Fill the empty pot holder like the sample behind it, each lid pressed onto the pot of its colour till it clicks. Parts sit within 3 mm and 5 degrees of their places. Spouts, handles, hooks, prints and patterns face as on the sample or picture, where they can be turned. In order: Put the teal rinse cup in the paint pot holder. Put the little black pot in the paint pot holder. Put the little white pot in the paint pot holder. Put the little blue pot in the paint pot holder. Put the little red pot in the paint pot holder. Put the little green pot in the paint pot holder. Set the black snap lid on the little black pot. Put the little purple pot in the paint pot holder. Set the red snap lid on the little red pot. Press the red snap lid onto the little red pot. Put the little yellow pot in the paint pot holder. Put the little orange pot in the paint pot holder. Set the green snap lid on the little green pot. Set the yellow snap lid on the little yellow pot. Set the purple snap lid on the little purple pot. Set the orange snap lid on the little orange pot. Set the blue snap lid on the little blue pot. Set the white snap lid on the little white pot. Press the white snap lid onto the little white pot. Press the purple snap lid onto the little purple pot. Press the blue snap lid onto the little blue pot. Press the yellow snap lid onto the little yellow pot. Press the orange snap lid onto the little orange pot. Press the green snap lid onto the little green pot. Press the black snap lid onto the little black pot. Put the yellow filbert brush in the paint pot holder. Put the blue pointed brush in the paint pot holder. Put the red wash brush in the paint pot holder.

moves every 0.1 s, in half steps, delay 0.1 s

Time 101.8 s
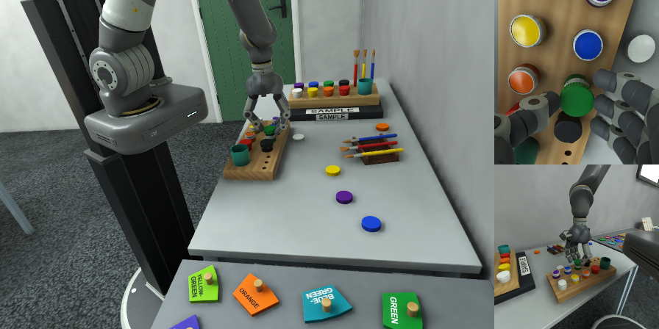C532 R504609479500600500600500490036t500470676i530526677m500529678r470528677e470460432

R500512500
R500516500
R499518498m500497499
R500512500t500501500m500499500
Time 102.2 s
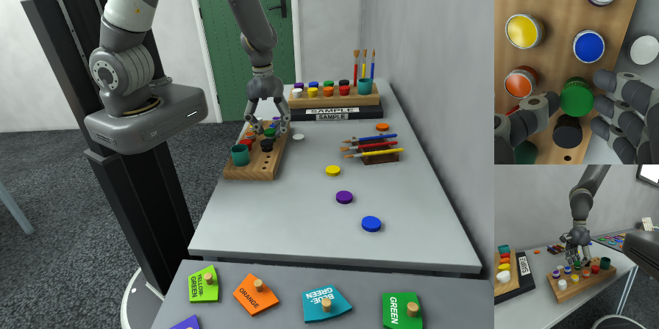C532 R504613479500600500600500490036t500470676i530526677m500529678r470528677e473462433

R500506500t500499500i500501500m500501500r500501500
Rt500498500i500503500m500502500r500503500
Rt500496500i500504500m500503500r500504500
Rm500503500r500502500
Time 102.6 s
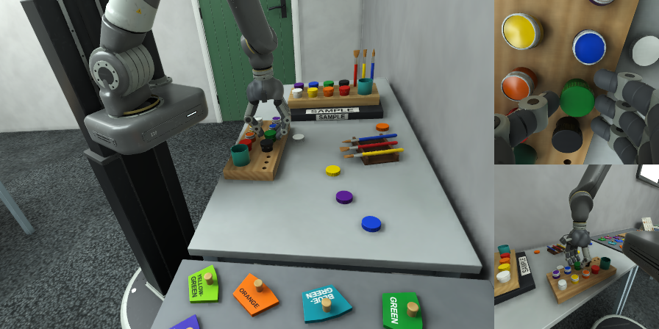C532 R504614479500600500600500490040t500468676i530528677m500531678r470530677e473462433

Ri500504500m500502500r500501500
R500496500r500501500
R501482497t500499500
R507470492t500498500i500503501m500501500r500502501
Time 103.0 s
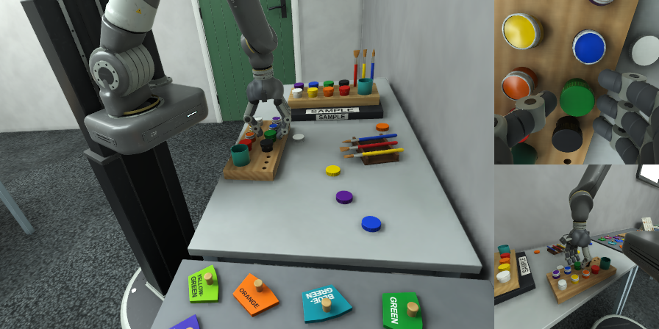C532 R505612479500600500600500490044t500466676i530532677m500533678r470532677e472461433

R526472470500504500500r500502501
R547482449500510500500
R563496433500516500500r500501500e506512455
R570508423500518500500
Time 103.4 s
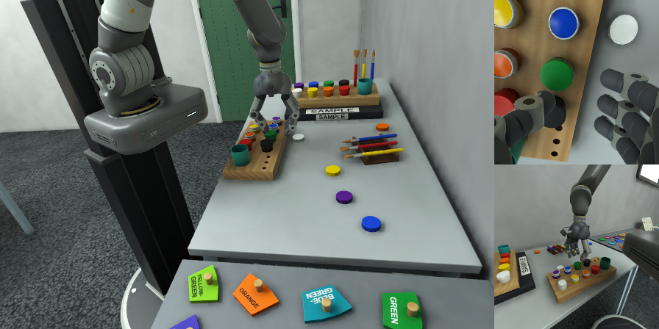C532 R514608469500600500599500483046t500464676i530534678m500534678r470533678e470461425

R571516420500518500500
R572522422500518500500
R572524422500518500500
R570524423499518498500
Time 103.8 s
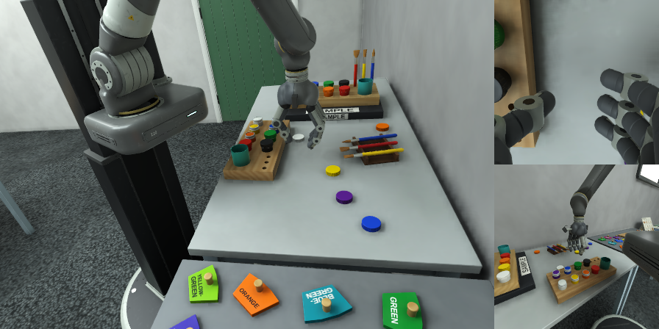C532 R530612451499600501595501470046t500464676i530534678m500534678r470534678e476469416

R569524426499518498500e526538466
R563526431497516499500e527540468
R548524447497512499500
R529518469499508498500
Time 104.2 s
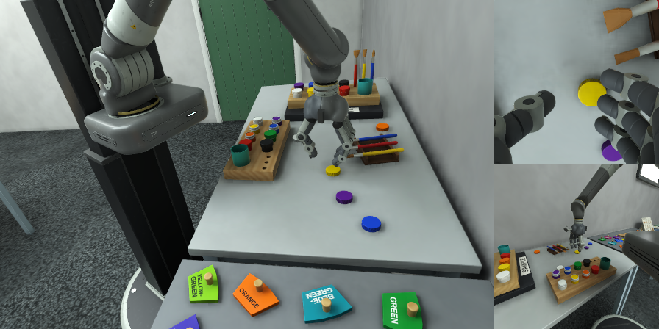C532 R544618436499600500591501458046t500464676i530534678m500534678r470534678e482477409

R514508487
hold
hold
hold
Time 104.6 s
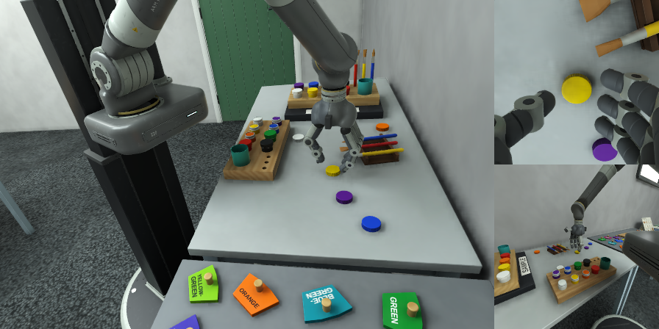C532 R545619435500600500590500457046t500464676i530534678m500534678r470534678e483478408

R500500500
R500502500
R498510501
R498520501
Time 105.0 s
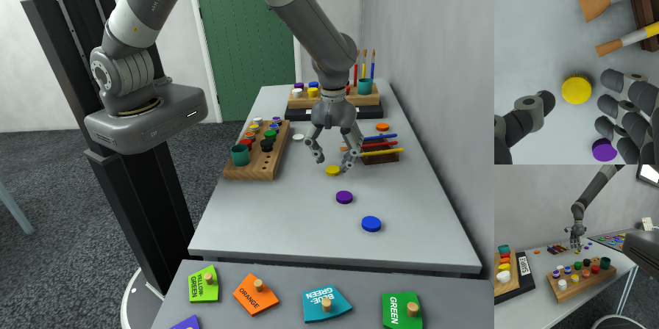C532 R545620435500600500590500457046t500464676i530534678m500534678r470534678e483479408

R500528500
R500530500t500504500i500495500m500495500r500496500
R500522500t500505500i500494500r500495500
R500510500t500505500i500494500m500495500r500495500
